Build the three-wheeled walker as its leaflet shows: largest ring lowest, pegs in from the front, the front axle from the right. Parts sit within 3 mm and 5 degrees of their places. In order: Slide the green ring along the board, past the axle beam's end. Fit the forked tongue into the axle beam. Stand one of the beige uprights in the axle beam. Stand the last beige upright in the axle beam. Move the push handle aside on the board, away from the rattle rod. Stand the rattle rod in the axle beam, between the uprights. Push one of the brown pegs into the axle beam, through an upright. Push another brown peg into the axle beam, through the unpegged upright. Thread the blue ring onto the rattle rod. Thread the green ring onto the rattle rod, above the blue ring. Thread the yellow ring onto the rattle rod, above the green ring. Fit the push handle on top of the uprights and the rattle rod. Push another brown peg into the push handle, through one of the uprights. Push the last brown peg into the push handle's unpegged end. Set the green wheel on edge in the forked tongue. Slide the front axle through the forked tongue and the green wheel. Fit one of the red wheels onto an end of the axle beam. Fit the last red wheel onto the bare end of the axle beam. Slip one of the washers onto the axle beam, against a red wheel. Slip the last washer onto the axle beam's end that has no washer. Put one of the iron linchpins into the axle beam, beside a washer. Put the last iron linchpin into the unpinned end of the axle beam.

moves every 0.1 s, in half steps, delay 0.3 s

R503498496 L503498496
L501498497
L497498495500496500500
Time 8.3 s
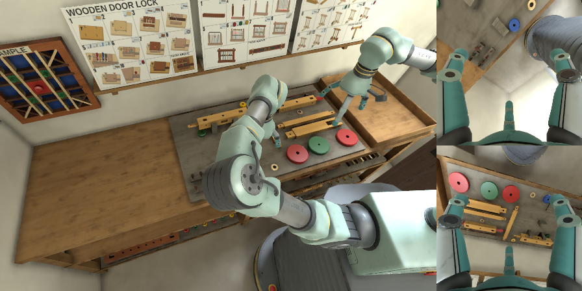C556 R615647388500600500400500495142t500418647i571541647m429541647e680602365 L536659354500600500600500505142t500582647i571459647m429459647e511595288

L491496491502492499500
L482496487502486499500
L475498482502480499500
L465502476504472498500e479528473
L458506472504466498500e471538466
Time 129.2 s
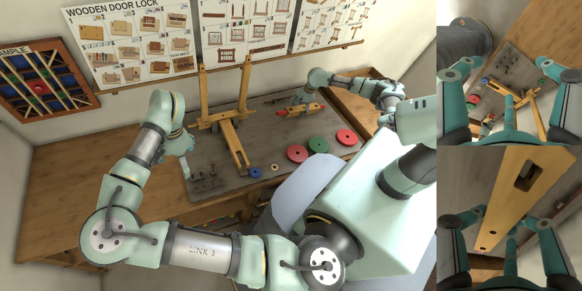C556 R618726459497599514469485594029t500451646i510507642m498507645e673648408 L473656337500600500400500505100t500558647i550471647m450471647e459606268

R504524417
Rm506483492
R501502481
R501498493497500499500
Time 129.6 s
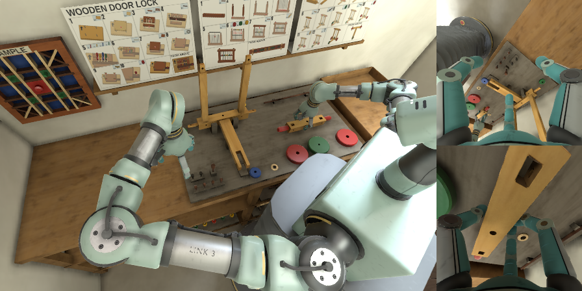C556 R618731440497599511469489594030t500451646i510507642m498507645e679646404 L473656337500600500400500505100t500558647i550471647m450471647e459606268

hold
hold
hold
R499496498501500497500
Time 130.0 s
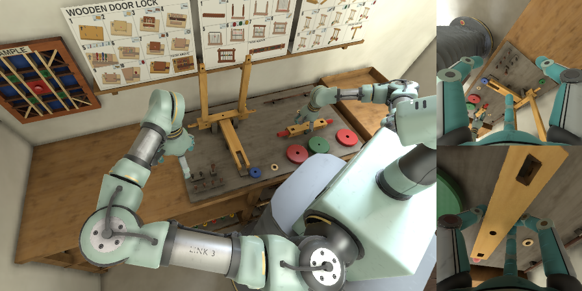C556 R619732438497599510469490595029t500451646i510507642m498507645e680646404 L473656337500600500400500505100t500558647i550471647m450471647e459606268

R498500501501500493500
R497504504500500487500
R497508506501500481500m505483493
R496508505501500481500
R496504505501500486500
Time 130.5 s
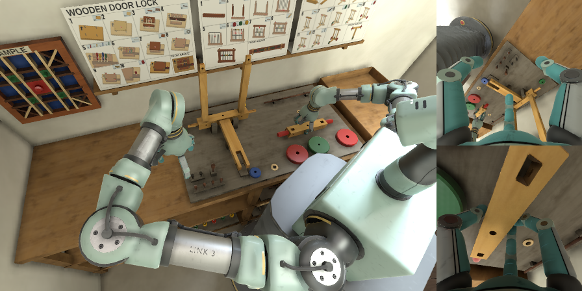C556 R619733438499599510469490595029t500451646i510507642m498506645e678647405 L473656337500600500400500505100t500558647i550471647m450471647e459606268

hold
hold
hold
hold
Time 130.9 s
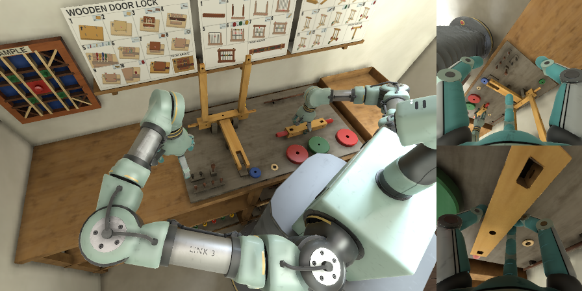C556 R618735439508599510468493594029t500451646i509507642m497506645e674651406 L473656337500600500400500505100t500558647i550471647m450471647e459606268

hold
R499496498
R499498498i495494496m505483492
hold
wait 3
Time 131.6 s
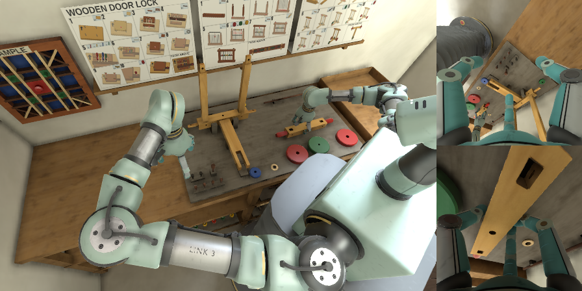C556 R618735440509599510468493595029t500451646i509507642m497506645e673651406 L473656337500600500400500505100t500558647i550471647m450471647e459606268

R500498496m504484493
R500500496501500497500
R502504495
R502504495
R501506497
R501506497
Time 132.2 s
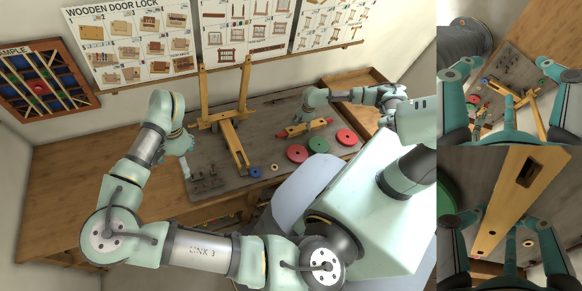C556 R618735440509599511468493595029t500451647i510507642m498506645e673652406 L473656337500600500400500505100t500558647i550471647m450471647e459606268

R501504497
hold
hold
R501498497t500515498i497495497m505492496
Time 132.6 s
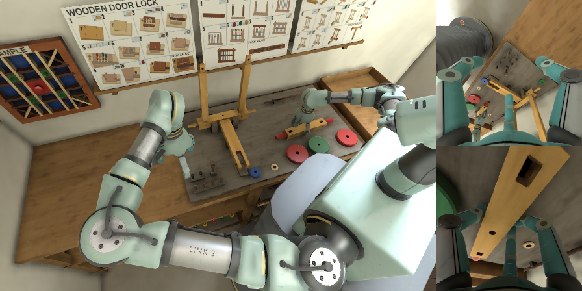C556 R618737439510599511468493594029t500451647i510507642m498506645e673653406 L473656337500600500400500505100t500558647i550471647m450471647e459606268

Rt500505500i499498499m501496499
Rt500499500i501500500m499500500
Rt500498500i502501500m498500500
Rt500497500i503501500m497501500
Rt500496500i503502500m496501500
Rt500489500i521512504m478509501
Rt500487500i528515504m463516499
Rt500493500i524513503m464517500
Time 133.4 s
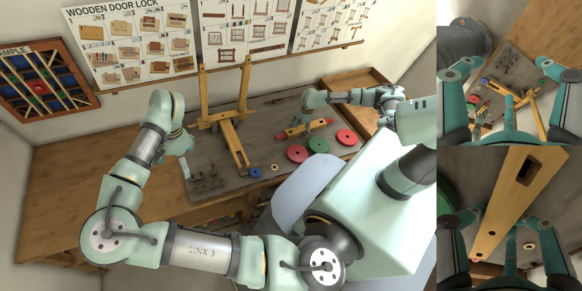C556 R618737439510599511468493594035t500447647i512508642m496508645e673653406 L473656337500600500400500505100t500558647i550471647m450471647e459606268

Rt500501500i514508501m479510500
Rt500505500
Rt500506500i503502500
Rt500506500
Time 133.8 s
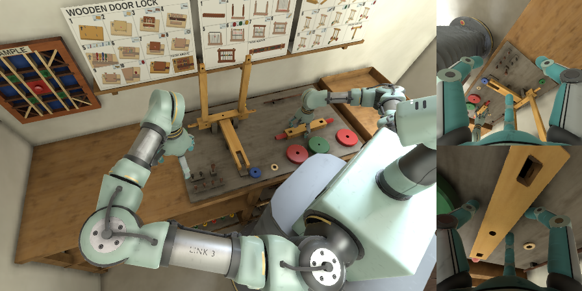C556 R618737439510599511468493594087t500435647i538522646m461523646e673653406 L473656337500600500400500505100t500558647i550471647m450471647e459606268

Rt500506500
Rt500506500i501500500
R498488496t500506499
R498476496t500504499
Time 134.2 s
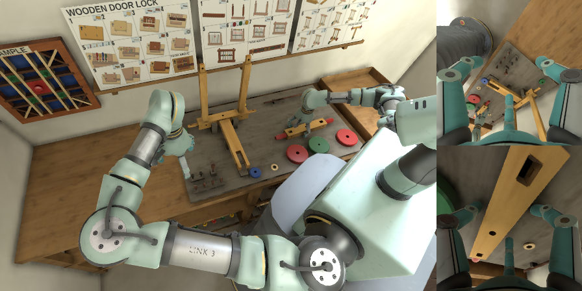C556 R618737439510599511468493595088t500443647i542525646m457525646e673653406 L473656337500600500400500505100t500558647i550471647m450471647e459606268

R496456493t500502500
R494442494501500502500t500500501i496498500m504498500
R492434502502502504500i490494500m510494500
R491434516505502504500i490494500m510494500
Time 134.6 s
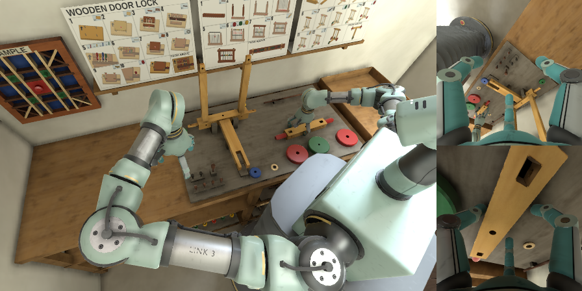C556 R618736439510599511468493595084t500449646i543525646m457525646e673652406 L473656337500600500400500505100t500558647i550471647m450471647e459606268

R490442546508504511500i490494500m510494500
R489454574513504516500i490494500m510494500
R491464598516506517500i490494500m510494500
R494472609517504516500i490494500m510494500
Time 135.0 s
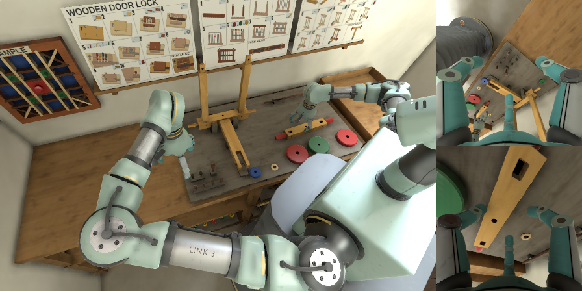C556 R617726440508599512469491595071t500449647i534520647m466520646e675647407 L473656337500600500400500505100t500558647i550471647m450471647e459606268

R498478612517504516500i491495500m510494500
R501484613519502515500t500509499i492496497m507496497
R503488614519500515500t500503500i498499500m502499500
R508494613521500514500t500509500i499499501m501499501
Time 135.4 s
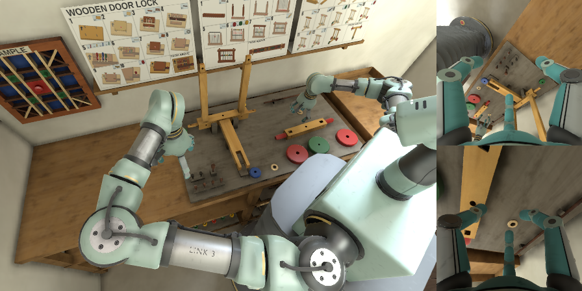C556 R615721456500598520473481594053t500449647i522513647m477513646e673647408 L473656337500600500400500505100t500558647i550471647m450471647e459606268

R512500613523498513500t500512500e467518511
R518510608525496509500t500512499
R523518594527492508500t500513500m501500500
R526526575528490506500t500512500
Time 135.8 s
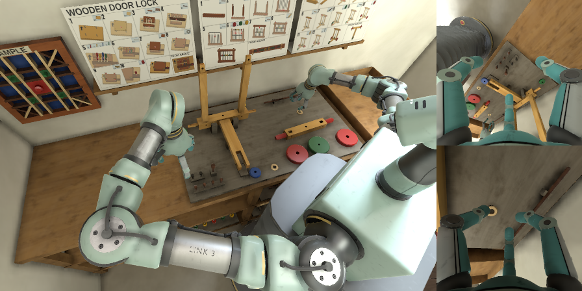C556 R615719475492595529475470592041t500457647i518510647m482510646e669649409 L473656337500600500400500505100t500558647i550471647m450471647e459606268

R520522546521492505500t500512500
R512512523t500507497i489494495m511494495
Rt500515492i477487486m522487486
Rt500502500i498499499m502499499
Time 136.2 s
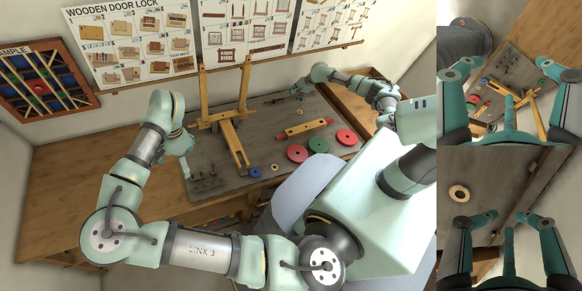C556 R618723491487590541473457586028t500474647i518510647m483510647e666652410 L473656337500600500400500505100t500558647i550471647m450471647e459606268

Rt500505500i498499499m502499500
Rt500495505i511508506m489508506
R500502500i509506504
R498512505t500496502
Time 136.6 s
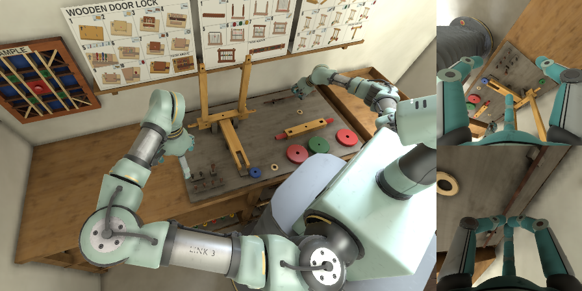C556 R619724493485588544473453584006t500484644i508503642m492504642e666653409 L473656337500600500400500505100t500558647i550471647m450471647e459606268

R496528514
R491542521
R491550525502500499500
R490550523
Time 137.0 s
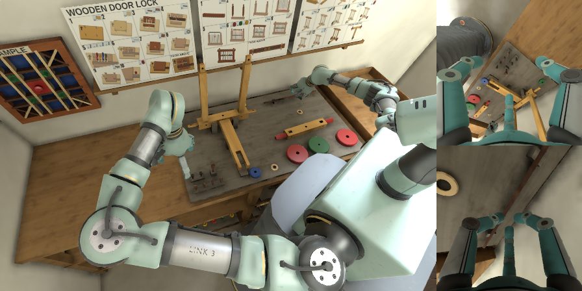C556 R619725494485588544473453584022t500481647i516509646m483510646e664654410 L473656337500600500400500505100t500558647i550471647m450471647e459606268

R492544520
R495534516
R497522511
hold
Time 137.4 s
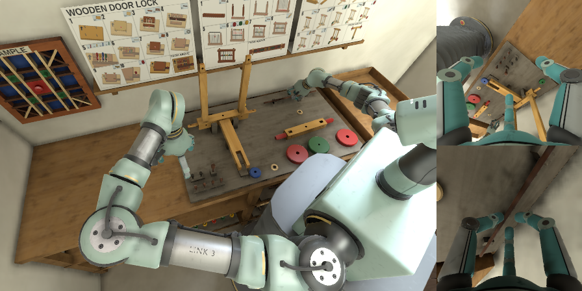C556 R618734498485588545473453584024t500480647i517510646m483510646e656660411 L473656337500600500400500505100t500558647i550471647m450471647e459606268

hold
hold
hold
Rt500498500
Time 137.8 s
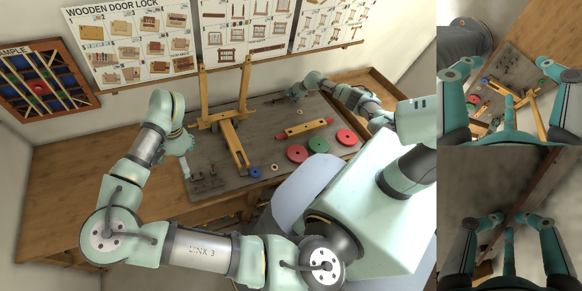C556 R617737500485588545473453584023t500481646i517510646m483510646e651662411 L473656337500600500400500505100t500558647i550471647m450471647e459606268

hold
R500494496t500498501
R501490493
Rt500498501
Rt500498501
Rt500499500
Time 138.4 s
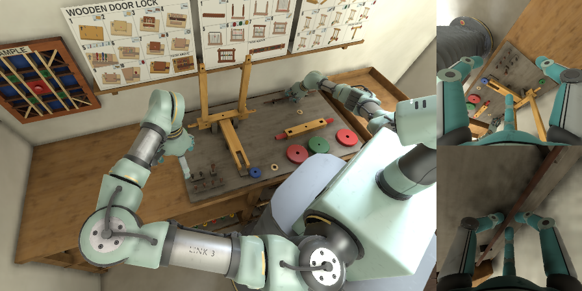C556 R617737500485588545473453584024t500480646i517510646m483510646e651662411 L473656337500600500400500505100t500558647i550471647m450471647e459606268

Rt500501500
Rt500505499i497498500m503498500
Rt500506500i496498500m504498500
Rt500505500i496498500m504498500
Rt500505500i496498500m504497500
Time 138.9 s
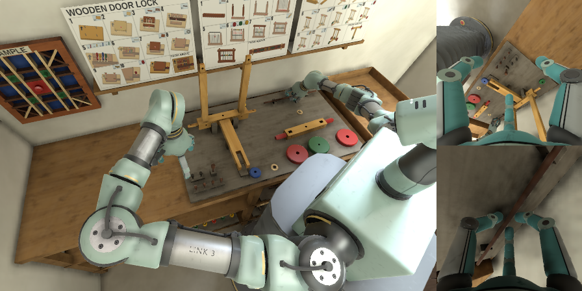C556 R617737500485588545473453584024t500480647i517510646m483510647e652662411 L473656337500600500400500505100t500558647i550471647m450471647e459606268

Rt500500499i496497500m504497500
Ri496497500m505497500
Rt500500499m500500499
Rt500507498i496497497m505497497
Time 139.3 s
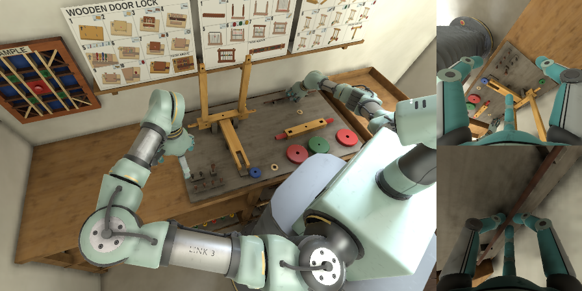C556 R617737500485588545473453584014t500485647i513508647m487508647e652662411 L473656337500600500400500505100t500558647i550471647m450471647e459606268

R500494496t500511496i491494494m509494494
Rt500513494i488492491m513492492
Ri491492493m510492493
hold
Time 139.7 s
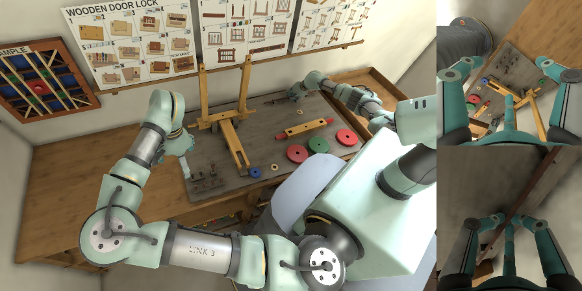C556 R617737500485588545473453584010t500484647i509507646m490507646e652662411 L473656337500600500400500505100t500558647i550471647m450471647e459606268

Ri492493495
hold
hold
hold
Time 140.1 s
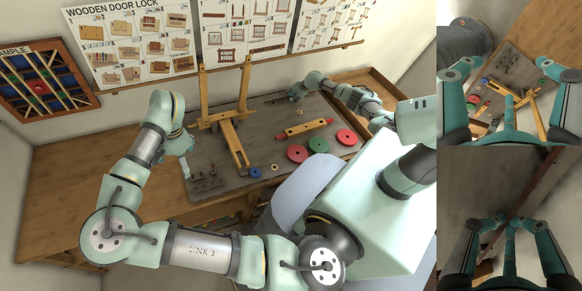C556 R617737500485588545473453584005t500485646i506506644m494506644e652661411 L473656337500600500400500505100t500558647i550471647m450471647e459606268

hold
hold
hold
R500494496
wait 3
R500484496
R500472496
R500456496
R500446496
R498440496499500503500
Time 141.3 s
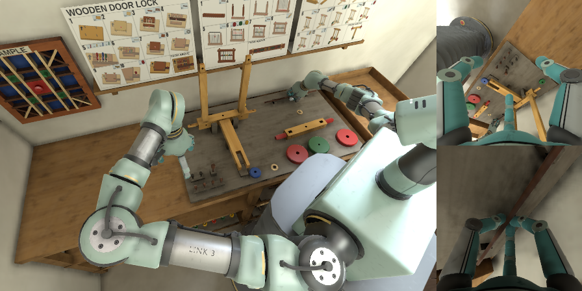C556 R617735500485588545473453584005t500485646i506506644m494506644e654661411 L473656337500600500400500505100t500558647i550471647m450471647e459606268

R493434495497498506500
R479424486491494516500
R465410480484488526500
R454402472480486535500
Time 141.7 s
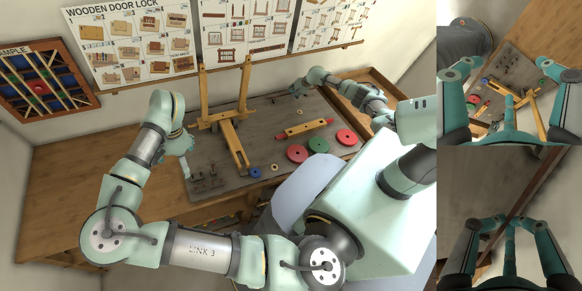C556 R617727499484588545473453584005t500485646i506506644m494506644e657657412 L473656337500600500400500505100t500558647i550471647m450471647e459606268

R447398469479484541500
R446400463479484543500
R446402458478484543500
R446406449477486542500
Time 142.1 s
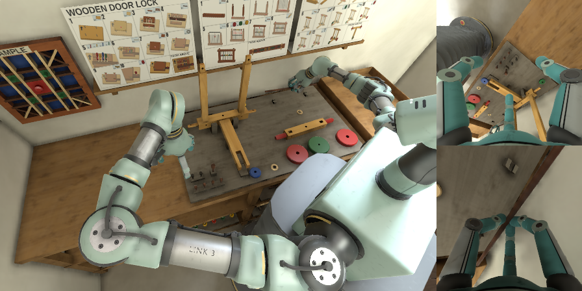C556 R610713496468588535475457587005t500485646i506506644m494506644e661652412 L473656337500600500400500505100t500558647i550471647m450471647e459606268

R446410445475486543500
R445414434475488543500
R444418428475488543500
R445422418475490543500
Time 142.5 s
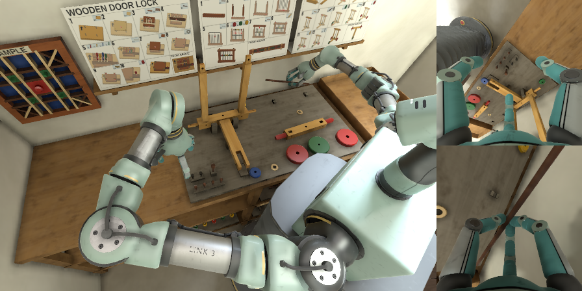C556 R601698489446581521478462590005t500485646i506506644m494506644e664648412 L473656337500600500400500505100t500558647i550471647m450471647e459606268

R443426410475490543500
R441432402475492543500e538494482
R439438397473494544500
R437446389472498542500
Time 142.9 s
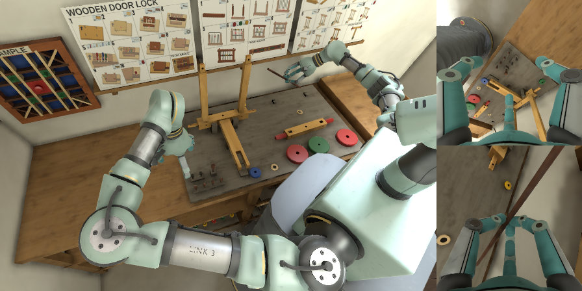C556 R592686477427568507480470593005t500485646i506506644m494506644e669647410 L473656337500600500400500505100t500558647i550471647m450471647e459606268

R432452384471500540500
R430456381473502539500
R425464379475504538500
R419472380474508536500
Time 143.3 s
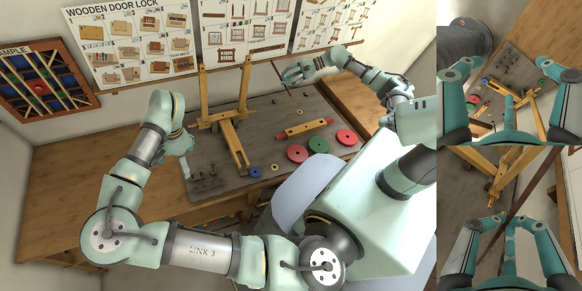C556 R581676460413550497485480597005t500485646i506506644m494506644e677645406 L473656337500600500400500505100t500558647i550471647m450471647e459606268

R412480384476512535500
R404486395477516533500
R397494407480520531500
R403496431484522526500
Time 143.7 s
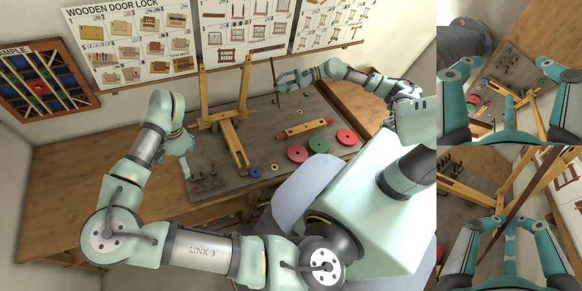C556 R568671441405531495491491599005t500485646i506506644m494506644e681648402 L473656337500600500400500505100t500558647i550471647m450471647e459606268

R413498455491520521500
R424498472493518517500
R427500482494518514500
R424502493496520514500e431474550
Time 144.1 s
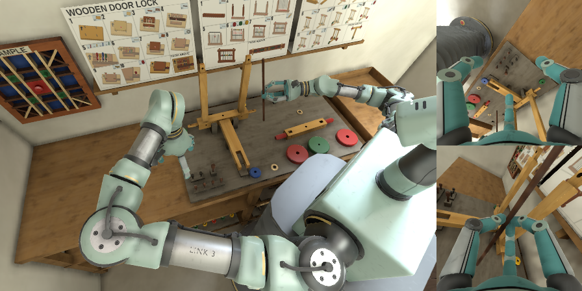C556 R552670429401516503503500600005t500485646i506506644m494506644e676655403 L473656337500600500400500505100t500558647i550471647m450471647e459606268

R422502507499522512500e421474551
R417506519500524509500e408494544
R407510538505526509500e393512538
R396510552506528508500e381526531
